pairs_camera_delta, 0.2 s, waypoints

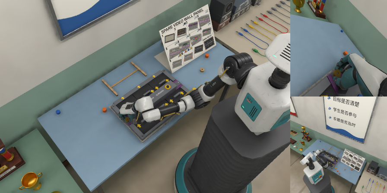R -102 129 1507, 1 57 82, -93 -29 21, 19, tips 14 29 124, 24 62 125, 6 63 125, -10 40 64, -21 39 58. Base. Camera 1367, -1 -57 -82

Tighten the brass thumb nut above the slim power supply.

position x=+1 y=-1 z=+0 rotation rx=+0.1 ry=+12.3 rz=+17.7 grip=-16 thumb thumb_x=+2 thumb_y=+19 thumb_z=-6 index index_x=-2 index_y=-10 index_z=-3 middle middle_x=+0 middle_y=-11 middle_z=-4 ring ring_x=+0 ring_y=+0 ring_z=-3 little little_x=+1 little_y=+1 little_z=-3 | base forward=+0 left=+0 turn_left=+0.0
